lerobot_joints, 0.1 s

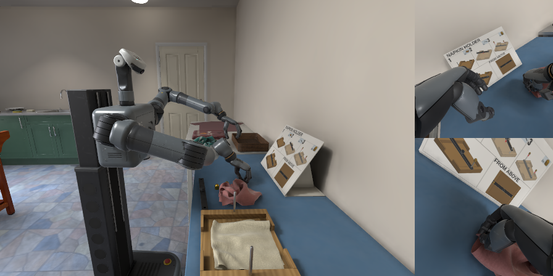R joints 73 18 -88 86 35 -77 100, 583 116 15, 2 0 -100, 100 -9 2, 0, tips 17 46 120, 24 56 124, 6 56 123, -13 53 121. L joints 59 113 -65 127 100 -29 29, 537 324 205, 7 -30 -95, -99 13 -11, 40, tips 17 -18 124, 26 -75 124, 6 -75 124, -15 -76 121. Torso joints 601. Base. Camera 460 -875 502, -6 97 -25, 100 6 0
{"right_j1.pos": 73.2, "right_j2.pos": 18.1, "right_j3.pos": -87.7, "right_j4.pos": 86.4, "right_j5.pos": 35.3, "right_j6.pos": -77.3, "right_j7.pos": 100.5, "right_grip.pos": 0, "right_thumb_x.pos": 16.6, "right_thumb_y.pos": 45.8, "right_thumb_z.pos": 119.7, "right_index_x.pos": 24.3, "right_index_y.pos": 56.1, "right_index_z.pos": 123.7, "right_middle_x.pos": 5.6, "right_middle_y.pos": 56.1, "right_middle_z.pos": 123.1, "right_ring_x.pos": -13.1, "right_ring_y.pos": 53.3, "right_ring_z.pos": 120.9, "left_j1.pos": 59.3, "left_j2.pos": 113.2, "left_j3.pos": -65.2, "left_j4.pos": 127.2, "left_j5.pos": 100.1, "left_j6.pos": -28.8, "left_j7.pos": 29.1, "left_grip.pos": 42, "left_thumb_x.pos": 17.1, "left_thumb_y.pos": -18.3, "left_thumb_z.pos": 123.7, "left_index_x.pos": 26.1, "left_index_y.pos": -75.1, "left_index_z.pos": 124.4, "left_middle_x.pos": 5.6, "left_middle_y.pos": -75.4, "left_middle_z.pos": 124.3, "left_ring_x.pos": -15.1, "left_ring_y.pos": -75.6, "left_ring_z.pos": 121.0, "t1.pos": 601.1, "forward.pos": 0.0, "left.pos": 0.0, "turn_left.pos": 0.0}

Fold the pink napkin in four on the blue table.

{"right_j1.pos": 73.8, "right_j2.pos": 18.6, "right_j3.pos": -86.4, "right_j4.pos": 87.4, "right_j5.pos": 37.0, "right_j6.pos": -78.4, "right_j7.pos": 99.4, "right_grip.pos": 0, "right_thumb_x.pos": 20.6, "right_thumb_y.pos": 64.8, "right_thumb_z.pos": 109.7, "right_index_x.pos": 23.3, "right_index_y.pos": 39.1, "right_index_z.pos": 116.7, "right_middle_x.pos": 5.6, "right_middle_y.pos": 48.1, "right_middle_z.pos": 120.1, "right_ring_x.pos": -13.1, "right_ring_y.pos": 51.3, "right_ring_z.pos": 120.9, "left_j1.pos": 59.4, "left_j2.pos": 113.2, "left_j3.pos": -65.2, "left_j4.pos": 127.2, "left_j5.pos": 100.2, "left_j6.pos": -28.8, "left_j7.pos": 29.1, "left_grip.pos": 42, "left_thumb_x.pos": 17.0, "left_thumb_y.pos": -18.4, "left_thumb_z.pos": 123.7, "left_index_x.pos": 26.0, "left_index_y.pos": -75.1, "left_index_z.pos": 124.5, "left_middle_x.pos": 5.6, "left_middle_y.pos": -76.1, "left_middle_z.pos": 124.7, "left_ring_x.pos": -14.8, "left_ring_y.pos": -75.7, "left_ring_z.pos": 121.0, "t1.pos": 600.8, "forward.pos": 0.0, "left.pos": 0.0, "turn_left.pos": 0.0}
